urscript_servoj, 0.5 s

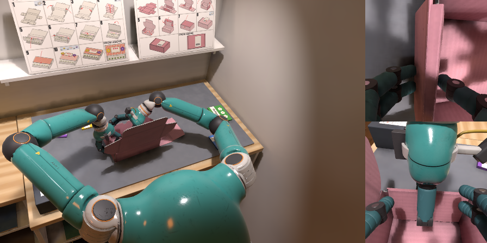R joints 88 45 -44 94 -77 63 -134, 526 63 114, -6 81 -59, 98 15 10, 84, tips 0 -51 145, 12 50 147, -12 50 147. L joints 121 62 -93 102 -74 63 -23, 524 90 43, 2 -23 -97, 8 -97 24, 25, tips 0 22 145, 12 -20 146, -12 -20 145. Torso joints 372. Base. Camera -293 276 1024, 60 -40 -69, -44 -89 13
servoj([1.5367, 0.7854, -0.7656, 1.6443, -1.3467, 1.0933, -2.3449]) # right
rq_move(86) # right
set_thumb([0.000, -0.051, 0.145]) # right
set_index([0.012, 0.050, 0.147]) # right
set_middle([-0.012, 0.050, 0.147]) # right
servoj([2.1157, 1.0789, -1.6217, 1.7718, -1.2977, 1.1049, -0.4090]) # left
rq_move(205) # left
set_thumb([0.000, 0.022, 0.145]) # left
set_index([0.012, -0.020, 0.146]) # left
set_middle([-0.012, -0.020, 0.145]) # left
set_torso([0.372])
set_base([0.000, 0.000, 0.0000])

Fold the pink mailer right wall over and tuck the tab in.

servoj([1.5355, 0.7879, -0.7642, 1.6454, -1.3448, 1.0950, -2.3469]) # right
set_thumb([0.000, -0.051, 0.146]) # right
set_middle([-0.012, 0.050, 0.146]) # right
servoj([2.1384, 1.0222, -1.6479, 1.7413, -1.3215, 1.1634, -0.3721]) # left
rq_move(201) # left
set_thumb([0.000, 0.023, 0.145]) # left
set_index([0.012, -0.020, 0.145]) # left
set_base([0.000, 0.000, -0.0002])
